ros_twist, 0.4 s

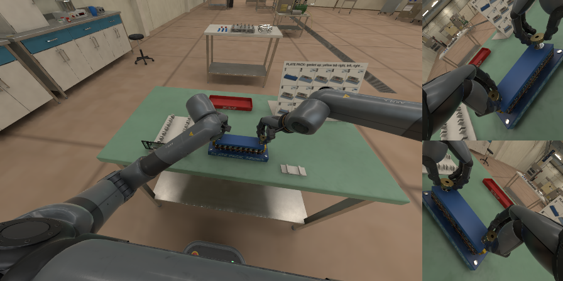R 549 -147 109, 3 1 -100, 94 34 3, 23, tips 16 25 123, 25 64 125, 6 65 124, -14 60 121. L 551 37 102, 1 0 -100, -94 35 -1, 23, tips 16 -25 124, 25 -64 125, 6 -63 124, -14 -60 121. Base. Camera 127 12 543, 65 9 -75, 14 -99 0

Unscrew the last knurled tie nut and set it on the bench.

right_twist: {linear: {x: 0.001, y: 0.000, z: 0.006}, angular: {x: 0.00, y: 0.00, z: 0.00}}
right_gripper: {position: 0.008}
right_thumb: {thumb_x: -0.001, thumb_y: -0.016, thumb_z: 0.005}
right_index: {index_x: 0.000, index_y: 0.008, index_z: 0.002}
right_middle: {middle_x: 0.000, middle_y: 0.000, middle_z: 0.000}
right_ring: {ring_x: 0.000, ring_y: 0.000, ring_z: 0.000}
left_twist: {linear: {x: 0.000, y: 0.000, z: 0.000}, angular: {x: 0.00, y: 0.00, z: 0.00}}
left_gripper: {position: 0.008}
left_thumb: {thumb_x: 0.000, thumb_y: 0.000, thumb_z: 0.000}
left_index: {index_x: 0.000, index_y: 0.000, index_z: 0.000}
left_middle: {middle_x: 0.000, middle_y: 0.000, middle_z: 0.000}
left_ring: {ring_x: 0.000, ring_y: 0.000, ring_z: 0.000}
cmd_vel: {linear: {x: 0.000, y: 0.000}, angular: {z: 0.000}}
